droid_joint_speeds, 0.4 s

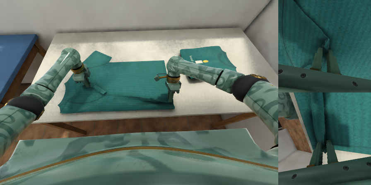R joints 54 30 -79 74 119 -115 -9, 368 -200 828, -51 0 -86, 86 1 -50, 12. L joints 43 26 -37 61 81 -114 -38, 498 305 829, -13 -1 -99, 99 -1 -13, 12. Torso joints 408. Base. Camera 107 -3 1426, 46 -2 -89, -5 -100 0

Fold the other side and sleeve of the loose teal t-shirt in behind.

[0.00, 0.06, 0.03, 0.16, -0.18, 0.11, 0.04, 0.71, 0.07, -0.05, -0.01, -0.12, -0.03, 0.03, -0.06, 0.70, 0.000, 0.000, 0.000, 0.000]
